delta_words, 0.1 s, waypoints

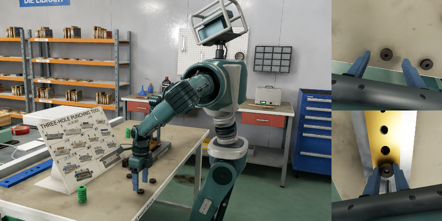R -49 484 1521, 0 100 0, -98 0 19, 27. L -87 519 1035, 0 100 0, 38 0 92, 68. Base. Camera 561, 1 21 98, 100 -2 0

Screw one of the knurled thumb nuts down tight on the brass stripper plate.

R right 1 down 2 near 1 tipnear 1 cw 1 close 27 L near 1 tipaway 0 B500500500
